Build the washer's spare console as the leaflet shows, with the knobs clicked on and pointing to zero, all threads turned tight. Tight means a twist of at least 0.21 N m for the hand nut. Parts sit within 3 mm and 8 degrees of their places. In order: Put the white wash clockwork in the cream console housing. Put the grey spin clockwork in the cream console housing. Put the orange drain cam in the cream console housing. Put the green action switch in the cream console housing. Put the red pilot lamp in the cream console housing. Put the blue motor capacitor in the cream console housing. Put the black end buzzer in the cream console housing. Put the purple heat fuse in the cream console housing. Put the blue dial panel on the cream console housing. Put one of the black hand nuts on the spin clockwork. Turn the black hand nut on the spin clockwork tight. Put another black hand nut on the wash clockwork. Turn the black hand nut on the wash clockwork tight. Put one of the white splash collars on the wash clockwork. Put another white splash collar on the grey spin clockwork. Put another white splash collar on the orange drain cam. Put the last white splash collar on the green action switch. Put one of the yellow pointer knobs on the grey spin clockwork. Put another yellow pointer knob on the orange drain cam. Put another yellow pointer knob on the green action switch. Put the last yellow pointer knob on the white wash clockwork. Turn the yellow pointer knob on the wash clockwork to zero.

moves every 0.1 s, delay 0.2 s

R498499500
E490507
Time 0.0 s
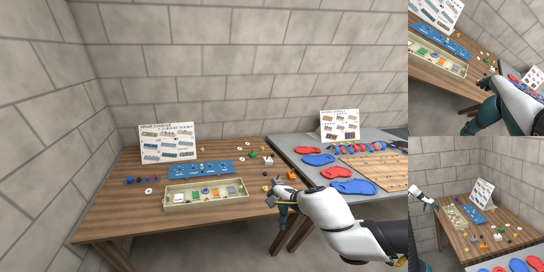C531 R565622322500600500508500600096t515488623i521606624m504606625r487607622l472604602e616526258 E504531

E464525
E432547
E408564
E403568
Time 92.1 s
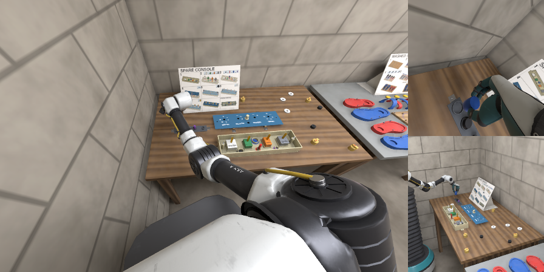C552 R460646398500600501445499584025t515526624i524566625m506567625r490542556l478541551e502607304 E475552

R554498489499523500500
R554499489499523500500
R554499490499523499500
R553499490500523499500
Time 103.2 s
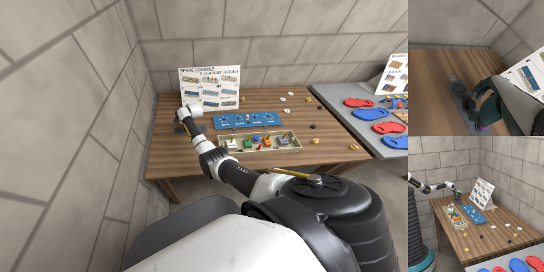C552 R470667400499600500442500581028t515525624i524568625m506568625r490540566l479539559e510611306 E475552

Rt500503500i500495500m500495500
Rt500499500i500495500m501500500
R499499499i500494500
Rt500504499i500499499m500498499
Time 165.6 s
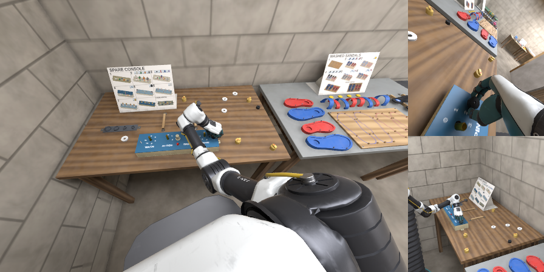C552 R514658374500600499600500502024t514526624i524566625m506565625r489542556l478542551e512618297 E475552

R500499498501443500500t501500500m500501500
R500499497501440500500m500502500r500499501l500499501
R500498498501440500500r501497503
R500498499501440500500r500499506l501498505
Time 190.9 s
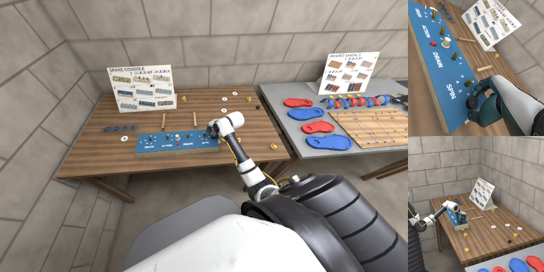C552 R514658374501600500431501572031t515523624i524570625m507569625r490540565l478540558e555627284 E475552

R500499500499445501500t500505500m500495500
R499499499499462501500t500505500i500496500m500495500
R499499499499481501500t500502500i500499500m500498500
R500499498499494501500t501515496i499494499m499494498r500500498l500501499
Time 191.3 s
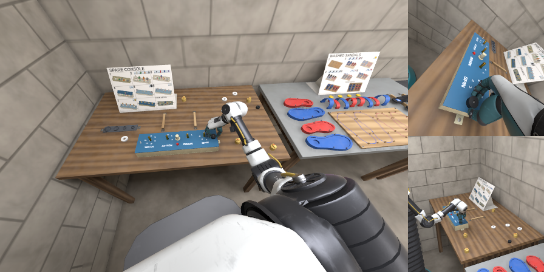C552 R514659374501600501400501502024t515527624i524568625m507565626r490540566l479539559e556619300 E475552

Rt502526491i498489497m499490495r500500497l500500497
Rt503531487i498485495m499487493
Rt503530488r500500497l501500497
Rt503530488i498484495m500485494r500500497
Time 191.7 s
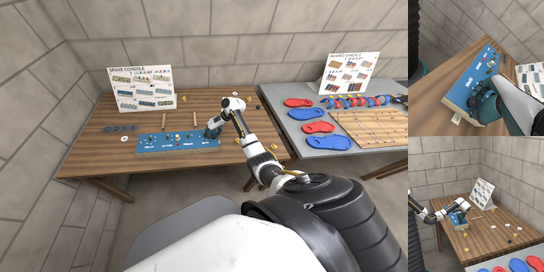C552 R514659374499600500401499484021t515529624i524567625m506564625r490540564l479539558e554617304 E475552

R499498499500504499500t502524492i498488497m501488496l501501498
R499498499500513499500r500500497l500500498
R499498499500521500500t502522493i498489497m500489496l500500498
R499499499500525500500t503525491i498487496m499488495r499500497l500500498
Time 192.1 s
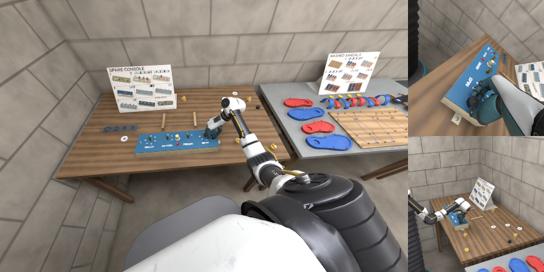C552 R514659374500600499401499486020t515529624i524566625m506563625r491540561l479539555e554617304 E475552

R499499499500526500500t503527490m499487494r499501498l500501498
R499498499501526500500t504529489i498486496
R499498500501525500500t504531487i498485495m500485493r500501499l500501499
R499498500500525500500t504528489i498487495m500487494r500501499l500501499
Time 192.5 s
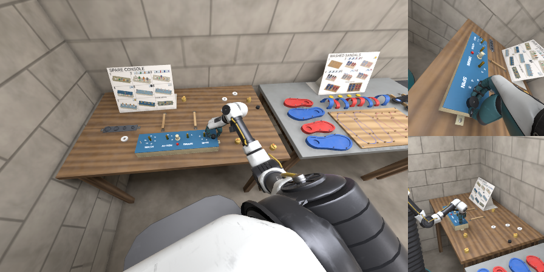C552 R514659374500600499401500515021t514529624i524566625m506563625r490540558l479540552e558621297 E475552

R499498500500526500500t504531487i497485495m499486493
R499498499500526499500t505531487r500501499l500501500
R499498499500525499500m499486494r500502499
R499498500500525500500
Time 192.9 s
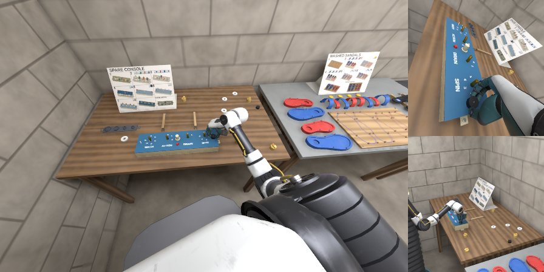C552 R514659374499600499416500554020t514529624i525565625m507563625r490541557l478541551e559625289 E475552

R499498500500525500500
R498498500500526499500
R498498500500526499500
R498498500500525499500
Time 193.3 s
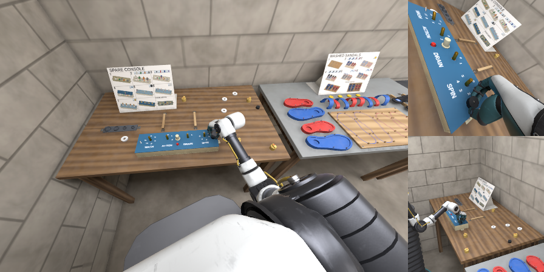C552 R514659374499600499441500581020t514529624i524566625m506563625r490543556l478542551e554629282 E475552

R498498500500525499500
R498498501500526499500
R499498501500526499500
R499498501500525499500
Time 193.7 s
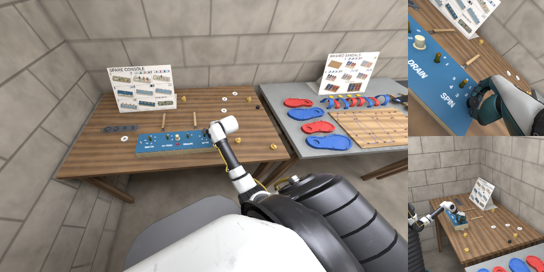C552 R514659374499600500474500597020t514529624i524565625m506563625r490543556l478542551e543631277 E475552

R499498501500526499500
R499498501500526500500
R499498501499526500500
R499498501499526499500
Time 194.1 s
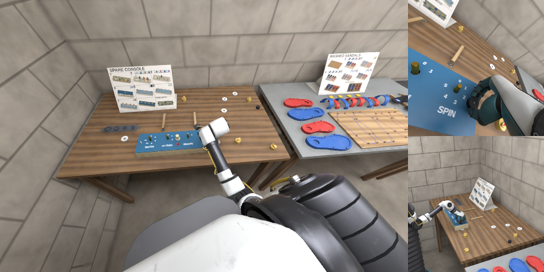C552 R515659374499600500511500599020t514528624i524565625m506563625r490543556l478542551e533632276 E475552

R498498501500526499500
R499498501500526499500t507532487
R499498501499525500500
R499498501499526500500
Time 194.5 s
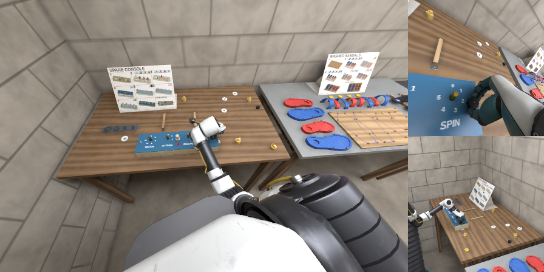C552 R514659374499600500547500588020t513528624i524565625m506563625r490543556l478542551e524630277 E475552

R499498501500526499500
R499498501500526499500
R499498502499526500500
R499498502499526500500
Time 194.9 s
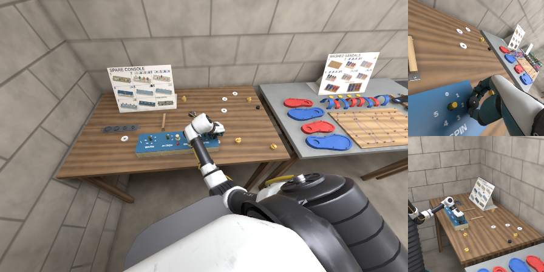C552 R514659374499600500576500565020t514528624i524565625m506563625r490543556l478542551e518627282 E475552

R499498501499525500500
R499498501500525500500
R500498501500522500500
R500498501499513499500
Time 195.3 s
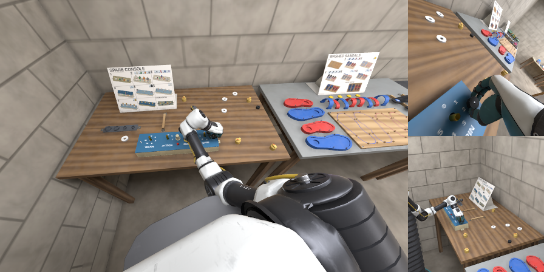C552 R514659374499600500594501533020t513528624i524565625m506563625r490543556l478542551e514623290 E475552

Rt510532487
hold
hold
R500496501500501501500t506520494i498492498m500491497
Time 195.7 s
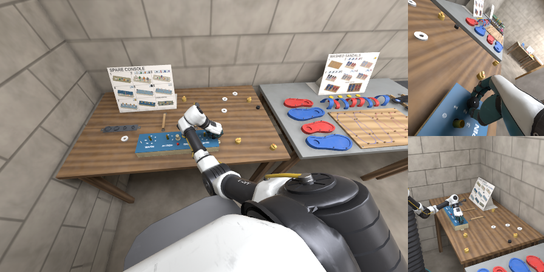C552 R515659374500600500599500513020t512528624i524564625m506563625r490543556l478542551e513620294 E475552

R500495501501501501500t500504500i500498500m500498500
R500496501501499500500t499498500i500501500m500502500
R499496501500493500500t500497500i500504500m500504500
R499497500500475500500t501496499i500506499m500506499r500499501l500499501
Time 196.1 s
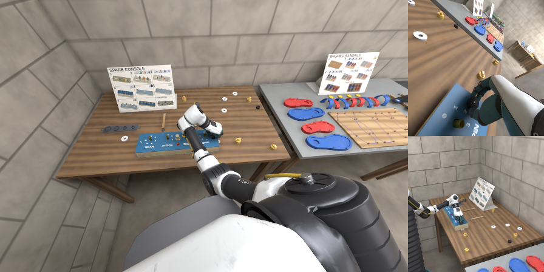C552 R514659374499600500599501513021t513528624i524565625m506563626r490543556l478542551e513620294 E475552

R499498499500457500500t503497499i500504500m500505499r500499502l500500503
R500499497500449500500t503499500r500498506l501498505
R500498497500447500500t502505500i500497500m500496500r500498509l501498507
R500499498501447499500i500496500m500496500
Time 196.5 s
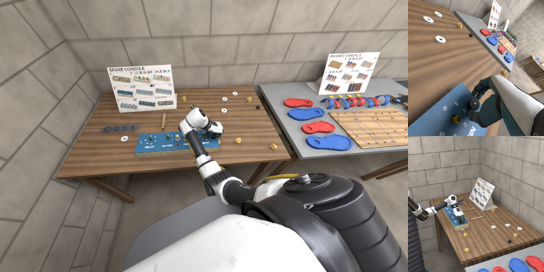C552 R514659374499600500590501544032t513523624i524570625m506569625r490542557l478541552e515624287 E475552

R500500499501450499500i500496500m500496500
R500500499501467500500t500499500i500496500m500496500l500500501
R500500500500485500500i500496500m500496500
R499500500500496500500i500498500m500496500
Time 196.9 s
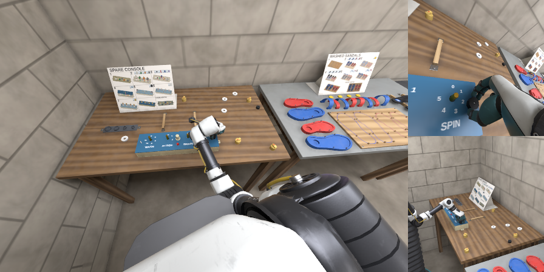C552 R514658374500600500543500590026t515525624i524567625m506567625r490540565l479539559e527631277 E475552

Rt500501500i499500500m500501500
R499500498t501513497i499496498m500496498r500500499l500500499
Rt502525493i498490497m500491496r500500497l501500497
Rt503531489i498485495m499486494
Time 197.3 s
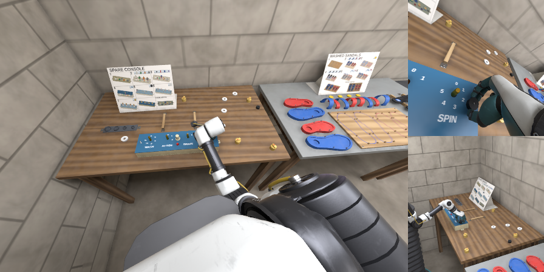C552 R514659374500600500523500597025t515524624i524565625m506563625r490540566l478539559e530631276 E475552

Rr500500497l501501497
Ri498484495m499485494r500500497l501500498
Rm500486494l500500498
R499499500500501500500r500500497l500500498
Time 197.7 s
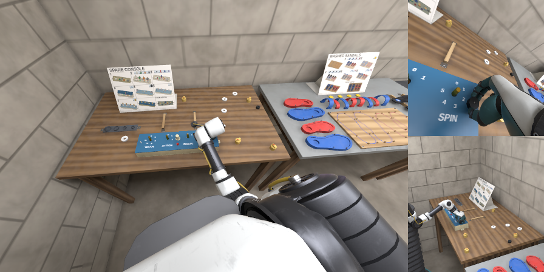C552 R514659374500600500523500597021t515528624i524564625m506563625r490540563l479540556e530632275 E475552

R500499499500505500500
R500500499499510500500i497486495r500501497l500501498
R499500499499512500500
R499500499500513499500
